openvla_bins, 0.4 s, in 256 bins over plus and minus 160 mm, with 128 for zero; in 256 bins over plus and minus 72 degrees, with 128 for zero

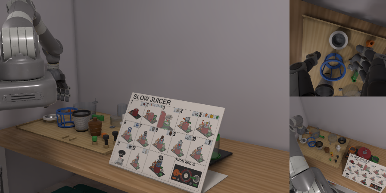R -478 20 2015, -4 95 30, 44 -25 86, 107, tips 0 -66 176, 30 64 178, 0 64 178, -30 65 178. Base. Camera 595, -2 -97 -22

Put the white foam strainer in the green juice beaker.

106 159 151 128 128 128 181 128 128 128 128 128 128 128 128 128 128 128 128 128 128 128
